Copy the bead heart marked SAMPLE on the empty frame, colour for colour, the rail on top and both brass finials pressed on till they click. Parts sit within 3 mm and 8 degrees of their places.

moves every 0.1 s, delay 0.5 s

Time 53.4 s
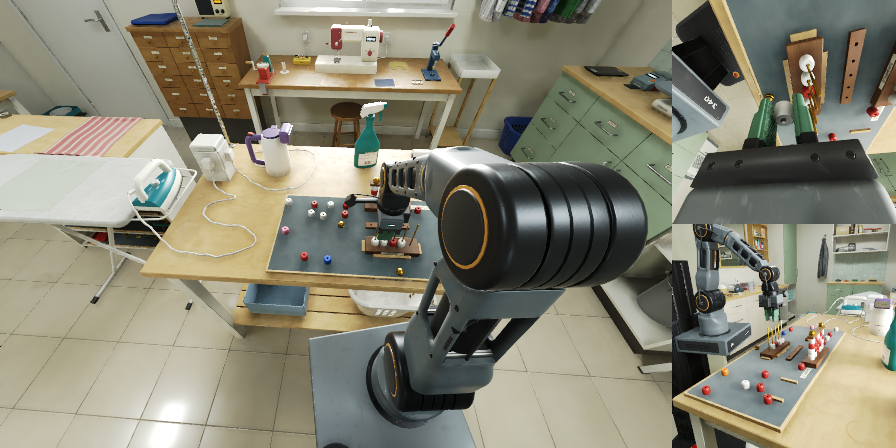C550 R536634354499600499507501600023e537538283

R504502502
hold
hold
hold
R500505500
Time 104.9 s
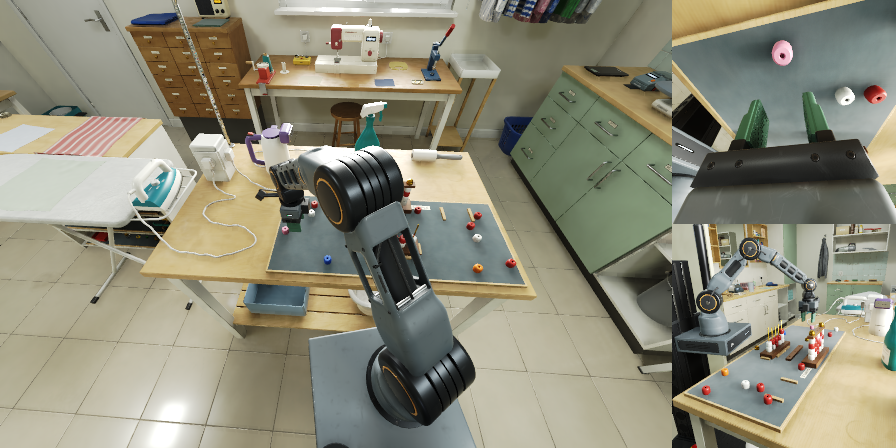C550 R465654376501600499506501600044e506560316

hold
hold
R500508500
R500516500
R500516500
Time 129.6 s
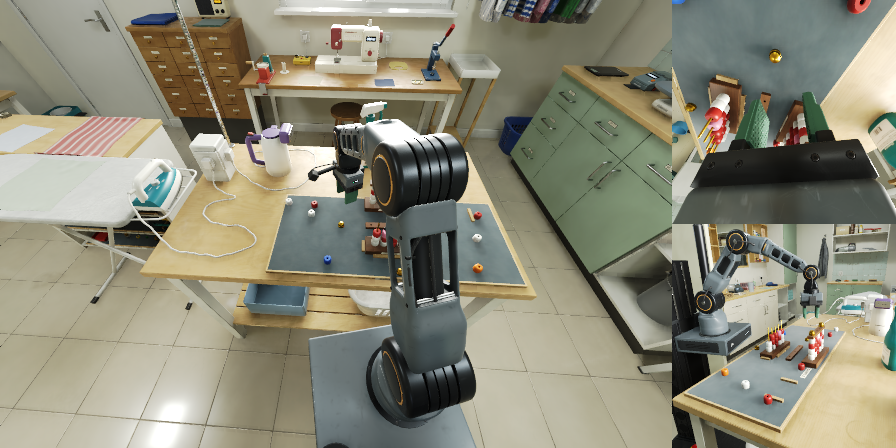C550 R502639395501600499450501587044e522558321

R492515506
R497509502
hold
R500502500
hold
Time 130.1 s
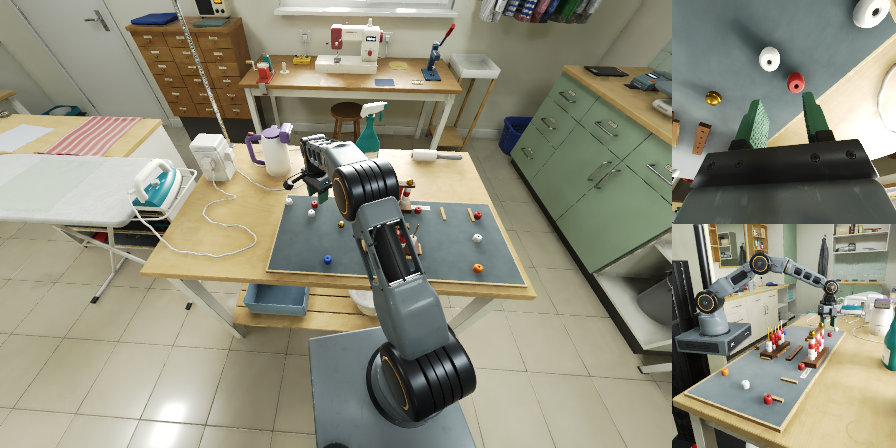C550 R483655407501600499431501572044e512576333

hold
hold
R500508501
R500516501
R500516501
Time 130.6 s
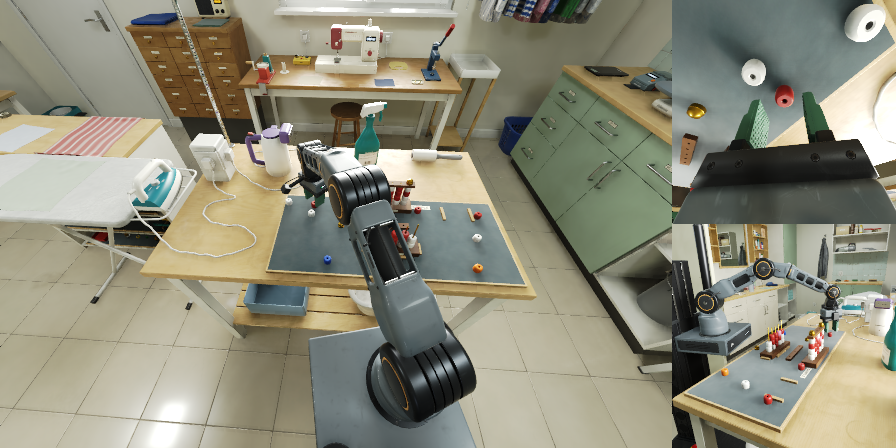C550 R480660409500600500430500572044e511580335

R500510500
R500505500
hold
hold
hold
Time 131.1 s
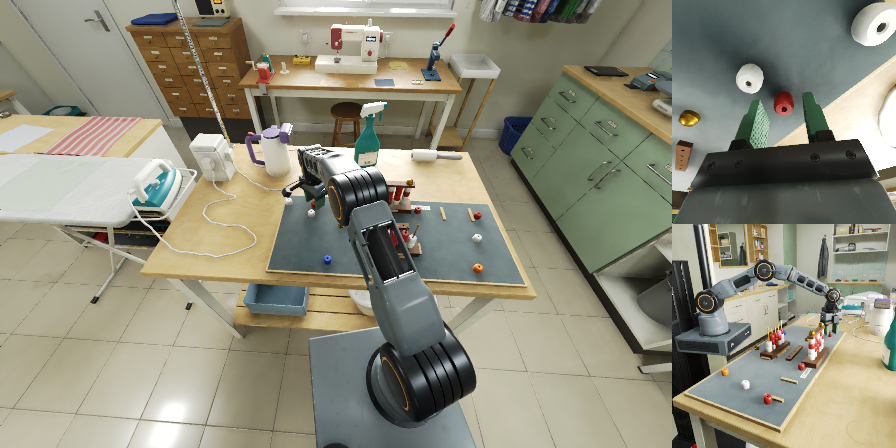C550 R480665409500600500430500572044e510582336

R500500500500500500460
R500500500500500500460
R500500500500500500460
R500499500500500500461
hold
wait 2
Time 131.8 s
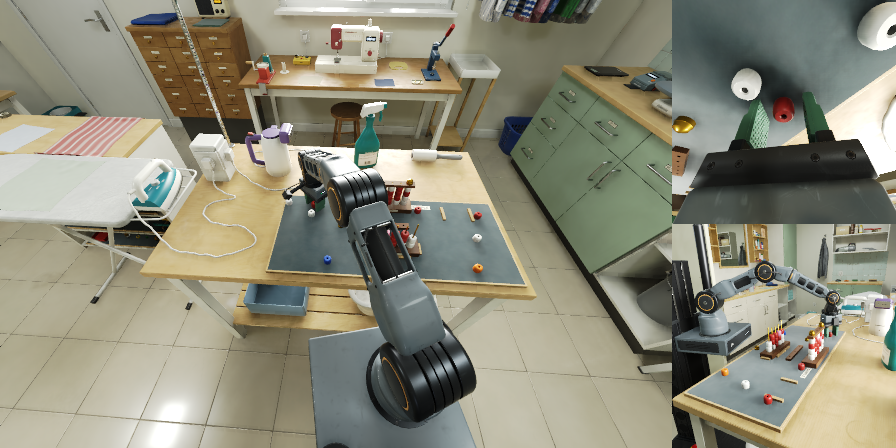C550 R480667409500600500430500572044e510583336

hold
R503493498
R508479495
R519469488500503500500
R535468479499509500500
R546471472499514500500
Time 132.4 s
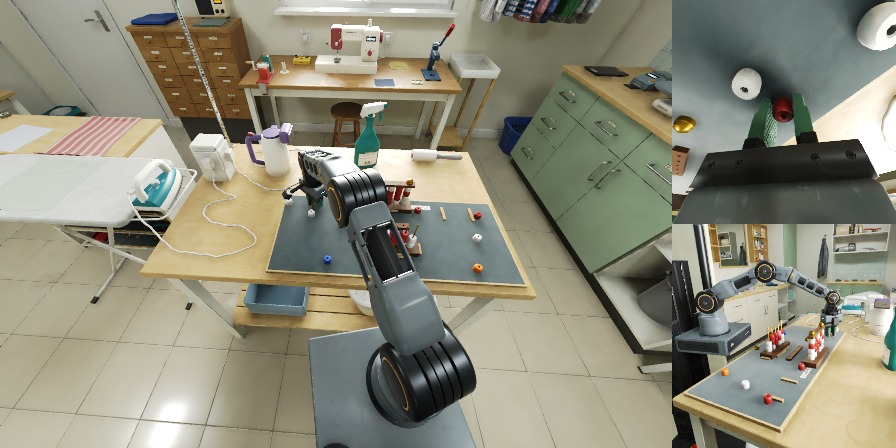C550 R480666409500600500430500572023e510583336

R551474469499517500500
R552477468499519499500
R553480468499519499500
R553481468499518500500
R553481467499518500500
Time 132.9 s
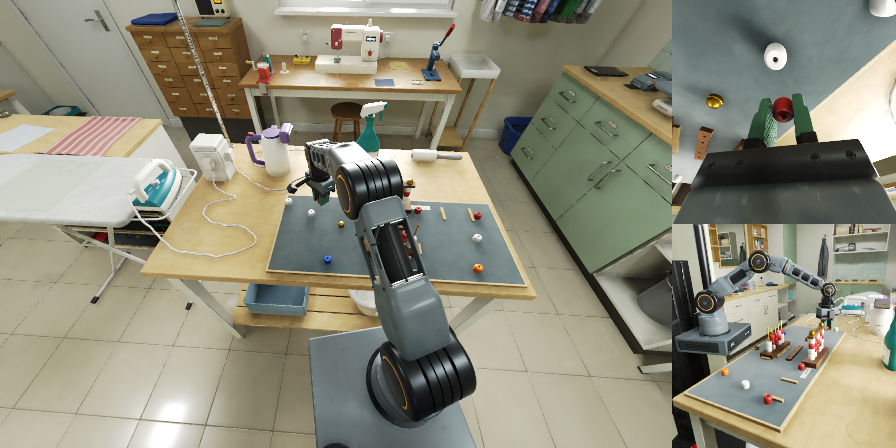C550 R492653402500600500437500578023e518565327

R554482467499519499500
R554484467499519499500
R553485468500518499500
R553487468500518499500
R547490472499514500500
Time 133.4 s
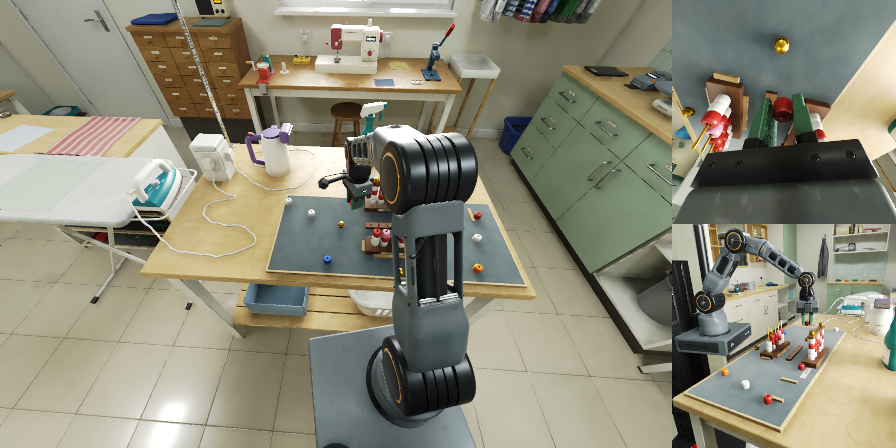C550 R520641385499600500468500595023e532548309

R537493478499508500500
R525496485
R514499491
R507501497
R503501499
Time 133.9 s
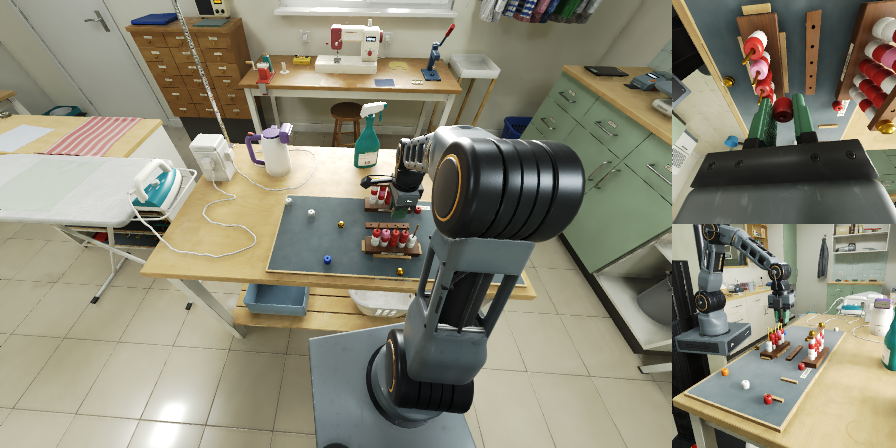C550 R547633369500600500499500600023e539541295

hold
R500500500
hold
hold
hold
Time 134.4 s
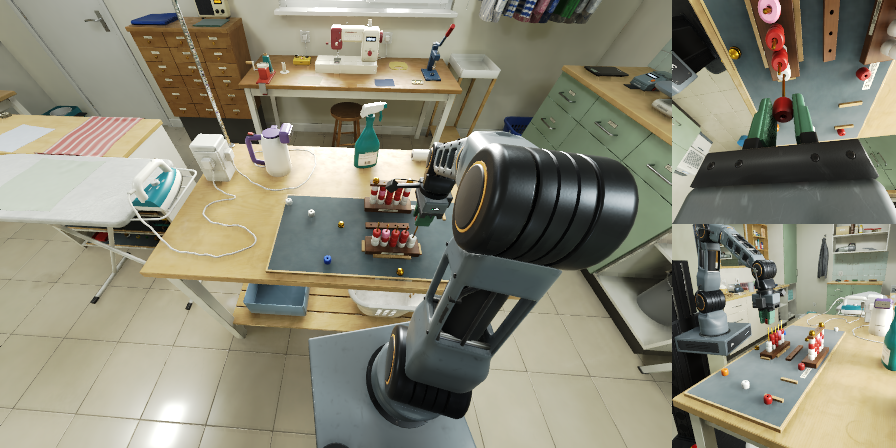C550 R559631362500600500506500600023e541539289

R500504500
R500509500
R500511500
R500513500
R500523500
R500532500
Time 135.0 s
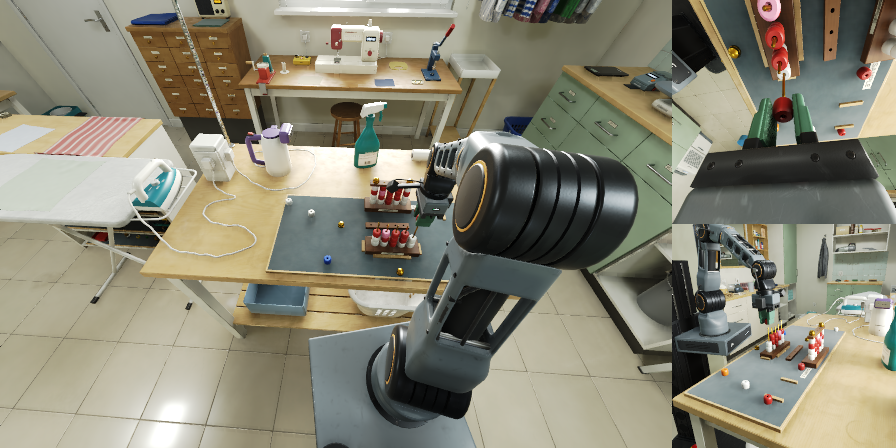C550 R559631362500600500506500600023e542539289

R500531500
R500524500
R500513500
hold
hold
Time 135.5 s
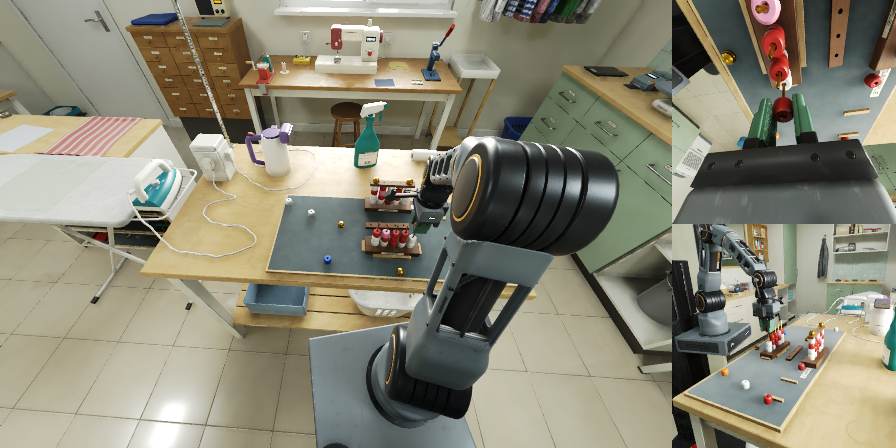C550 R559641362500600499506501600023e543541294

hold
R500500500500500500521
hold
hold
hold
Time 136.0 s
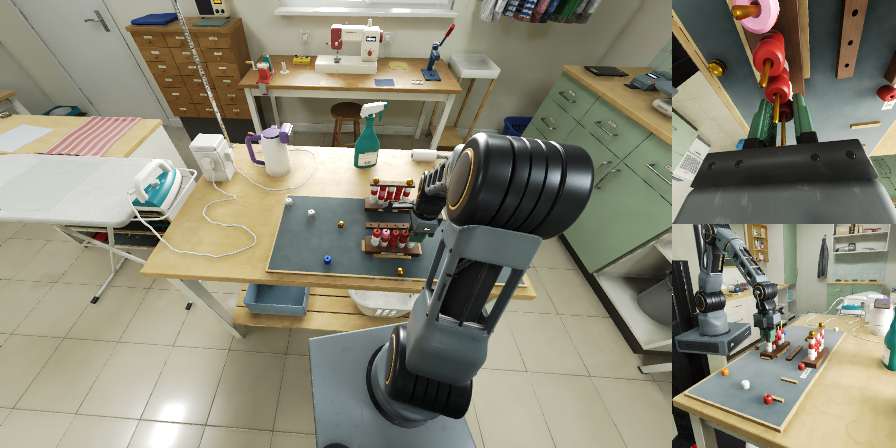C550 R559650362500600499506501600023e544543300

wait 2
R501497500
R507485501
R515474503
R532478505
R548489508
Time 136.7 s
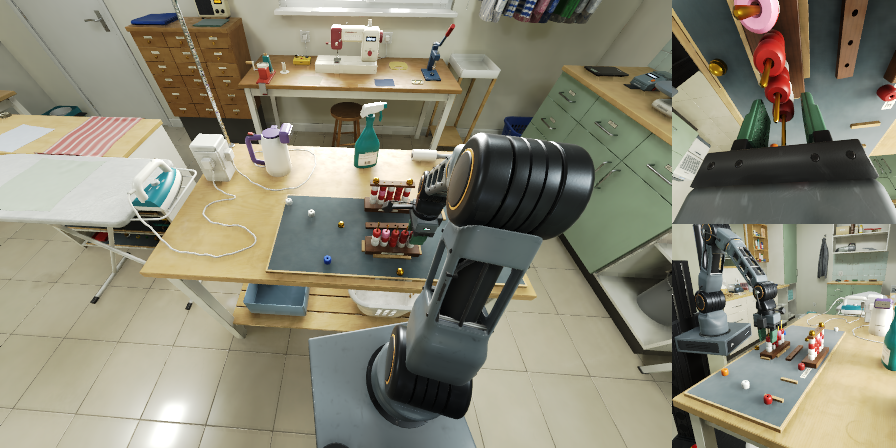C550 R559650362500600500506501600044e544543300

R557503509
R558513509
R557519509
R556522509
R553525508
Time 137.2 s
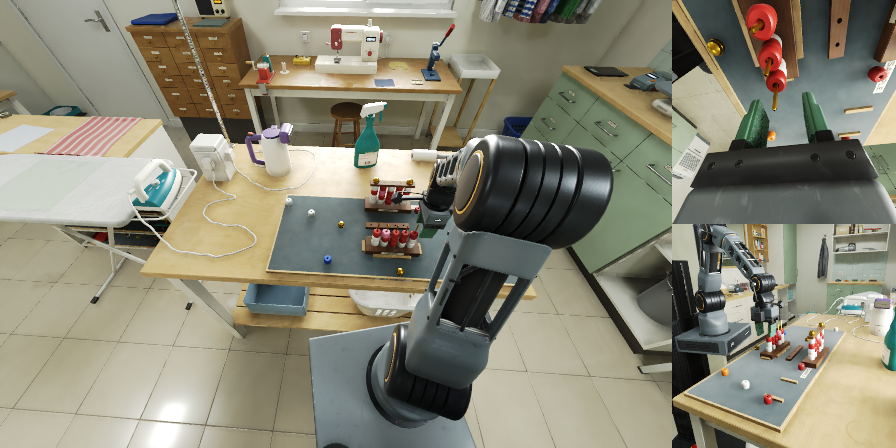C550 R567641363500600500506500600044e546542297

R548526507
R537523506
R525518504
R514511502
R506506502
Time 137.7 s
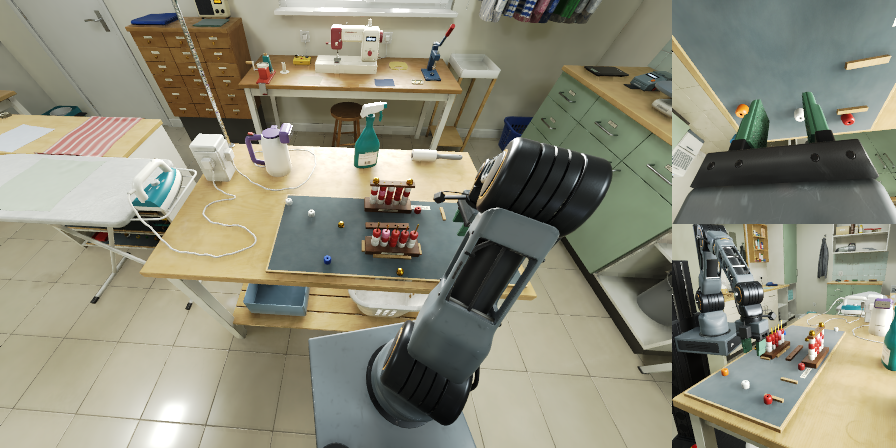C550 R598648368499600499506501600044e561551308

R502503501
R501502500
hold
hold
hold
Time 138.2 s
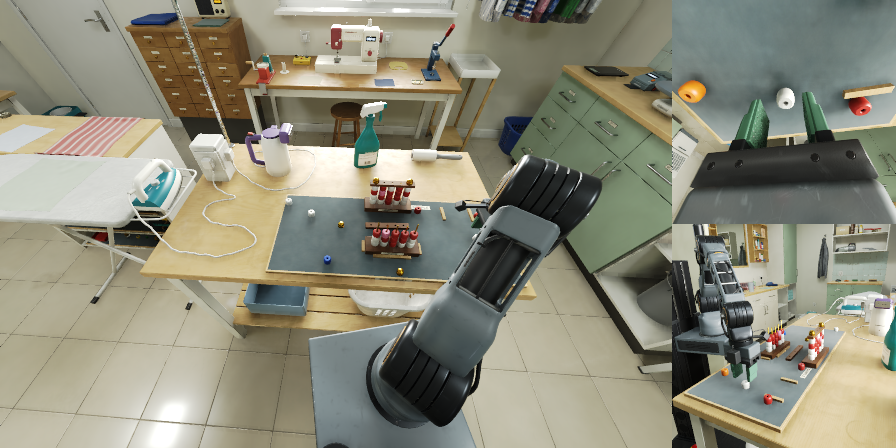C550 R616659371499600499506501600044e573562315

R499509500
R499517500
R500516500
R500510500
R500504500
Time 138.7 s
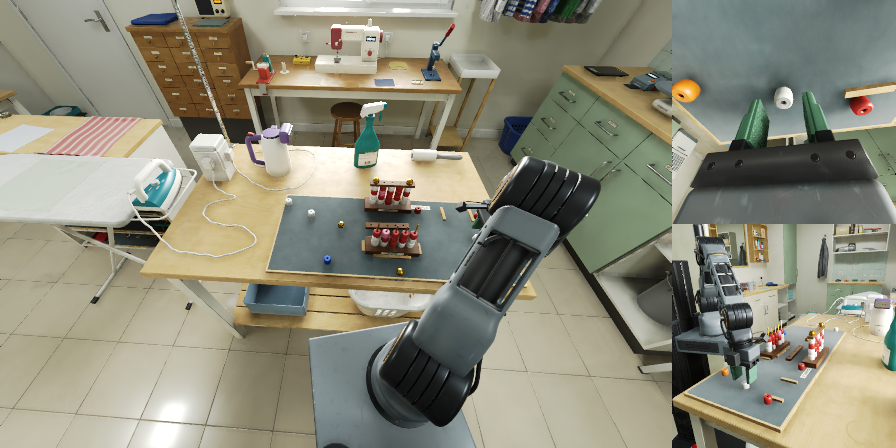C550 R617660371499600500506500600044e573562315

R500501500
hold
hold
R500500500500500500460
R500500500500500500460
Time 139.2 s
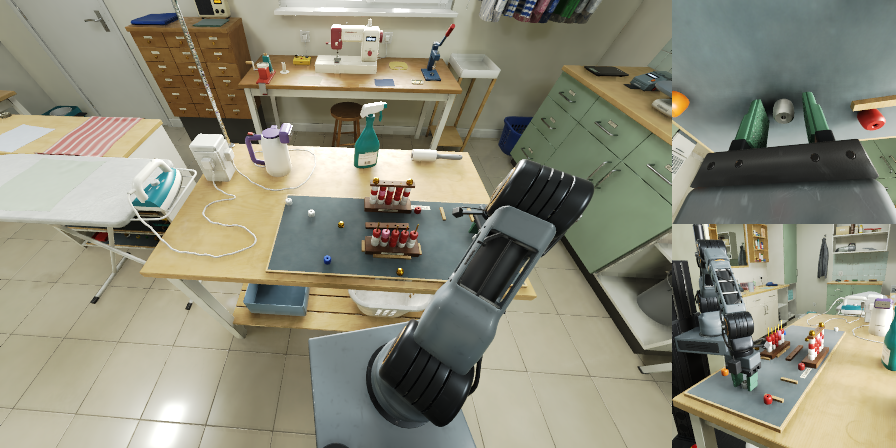C550 R617666371499600500506500600044e574565317

R500500500500500500460
R500500500500500500460
hold
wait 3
R497490500
R493471500
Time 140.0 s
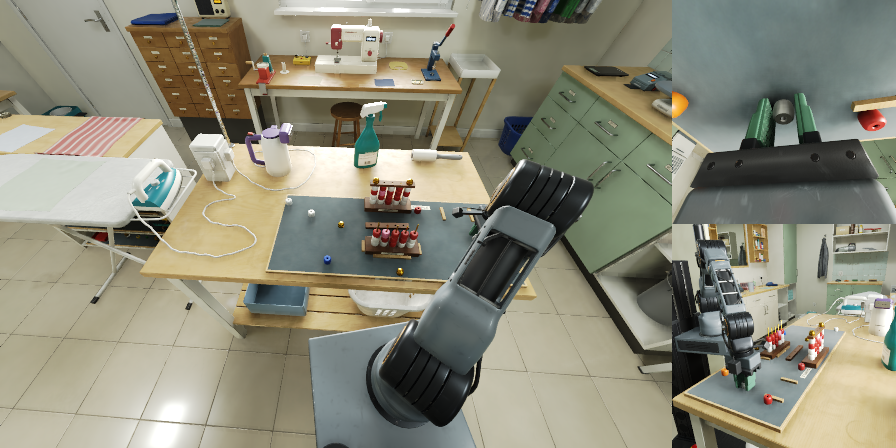C550 R617666371499600500506500600023e574565317

R482458498
R466456497
R454460496
R447465496
R444471496
R441475495
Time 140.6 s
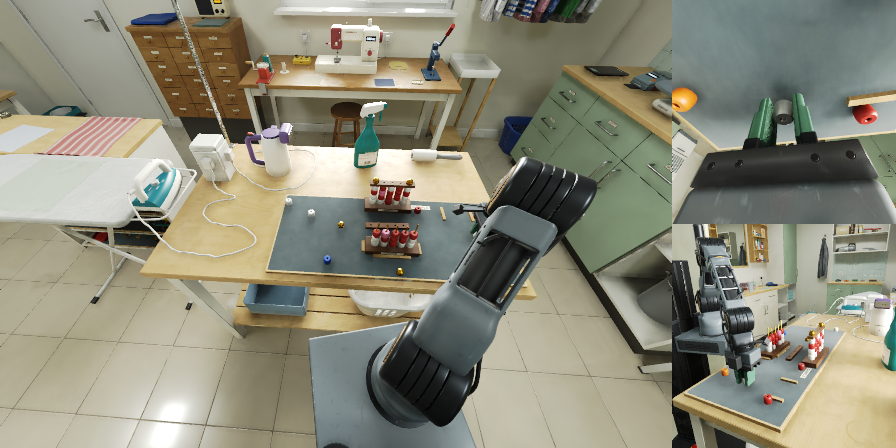C550 R615660371500600500506500600022e572562315

R439479495
R439481495
R438484495
R437487495
R438490495
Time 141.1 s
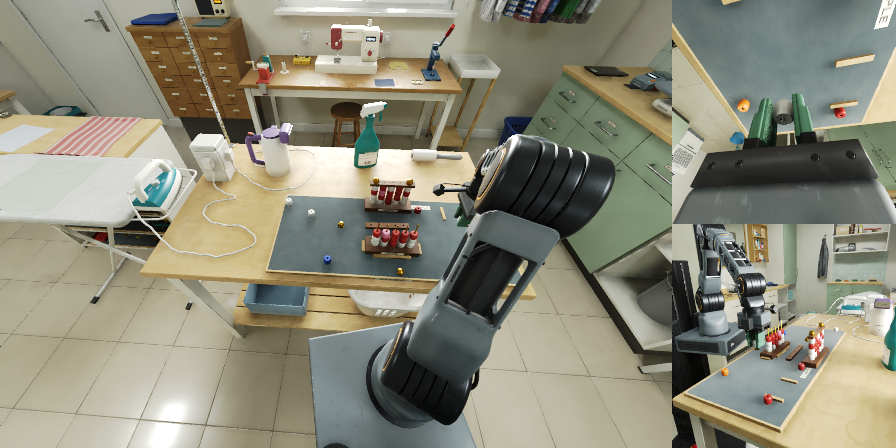C550 R591639369500600500506500600022e555547304

R439494495
R447500496
R459506497
R474509498
R488508499
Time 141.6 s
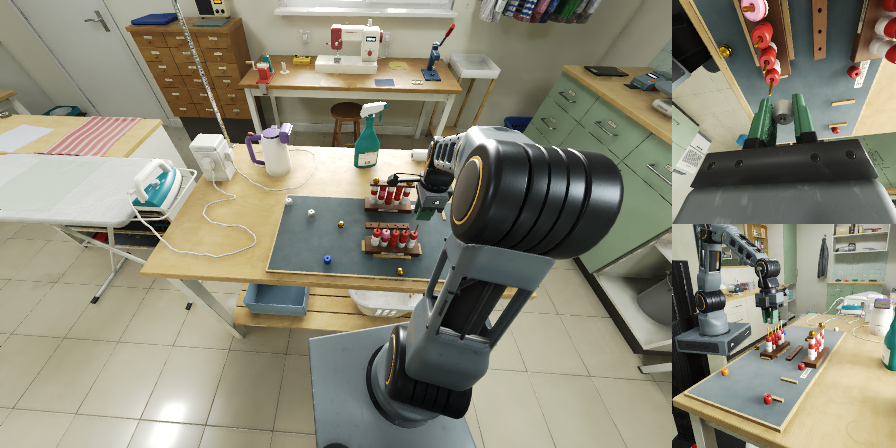C550 R557629366501600500506500600022e541540291

R496505500
R499503500
R499502500
hold
hold
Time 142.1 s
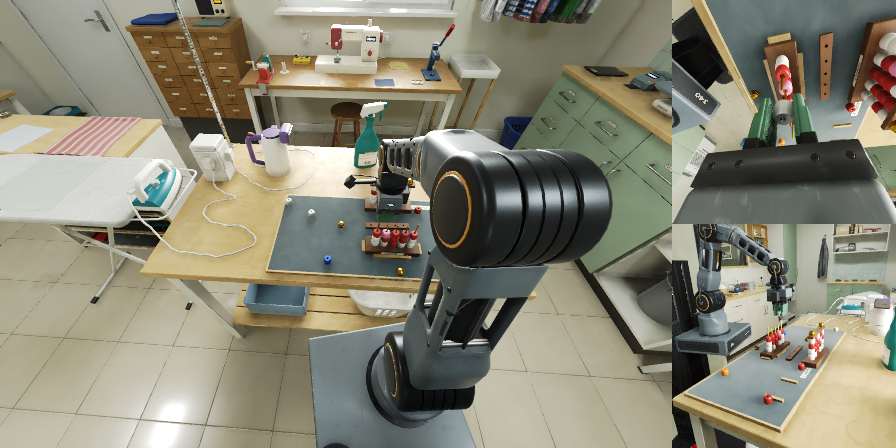C550 R532630364501600500506500600022e536539288

hold
R500504500
R500508500
R500510500
R500512500
